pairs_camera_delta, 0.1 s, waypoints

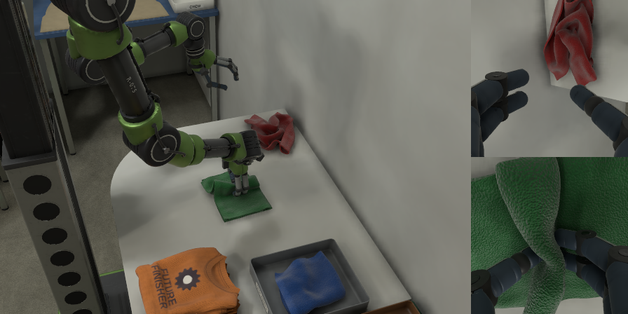R 5 100 1612, 0 77 64, 38 59 -71, 6, tips 0 -11 142, 12 12 144, -12 12 145. L -22 -256 1723, 74 49 46, -67 59 45, 39, tips 0 28 146, 12 -27 147, -12 -28 147. Base. Camera 1152, 0 -76 -65

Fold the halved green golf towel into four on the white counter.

R: position x=+0 y=-12 z=-11 rotation rx=+0.2 ry=+0.0 rz=+0.0 grip=-6 thumb thumb_x=+0 thumb_y=+23 thumb_z=-14 index index_x=+0 index_y=-18 index_z=-8 middle middle_x=+0 middle_y=-19 middle_z=-9 | L: position x=+1 y=+0 z=+0 rotation rx=-0.2 ry=-0.7 rz=-0.6 grip=+1 thumb thumb_x=+0 thumb_y=+0 thumb_z=+0 index index_x=+0 index_y=+0 index_z=+0 middle middle_x=+0 middle_y=+1 middle_z=+0 | base forward=+1 left=+1 turn_left=+0.0
